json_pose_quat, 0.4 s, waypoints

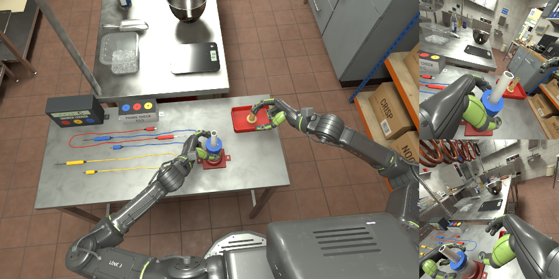R 497 -22 232, 1 83 -56, 100 -1 1, 47, tips 15 16 124, 24 77 125, 6 77 125, -10 40 66, -21 39 60. L 460 129 135, 18 -79 -58, -97 -23 1, 67, tips 15 -6 124, 24 -88 125, 7 -88 126, -10 -40 66, -22 -39 59. Base. Camera 66 168 995, 44 -3 -90, -10 -99 -1
{"right": {"position": [0.497, -0.022, 0.232], "rotation": [0.327, -0.627, -0.623, -0.334], "gripper": 0.047, "thumb": [0.015, 0.016, 0.124], "index": [0.024, 0.077, 0.125], "middle": [0.006, 0.077, 0.125], "ring": [-0.010, 0.040, 0.066], "little": [-0.021, 0.039, 0.060]}, "left": {"position": [0.460, 0.129, 0.135], "rotation": [0.287, 0.700, -0.549, 0.355], "gripper": 0.067, "thumb": [0.015, -0.006, 0.124], "index": [0.024, -0.088, 0.125], "middle": [0.007, -0.088, 0.126], "ring": [-0.010, -0.040, 0.066], "little": [-0.022, -0.039, 0.059]}, "base": [0.000, 0.000, 0.000]}

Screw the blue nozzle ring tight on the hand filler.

{"right": {"position": [0.497, -0.022, 0.233], "rotation": [0.327, -0.627, -0.623, -0.335], "thumb": [0.016, 0.016, 0.124], "index": [0.024, 0.078, 0.125], "middle": [0.006, 0.078, 0.126]}, "left": {"position": [0.461, 0.130, 0.137], "rotation": [0.165, 0.828, -0.323, 0.428], "little": [-0.021, -0.039, 0.059]}}
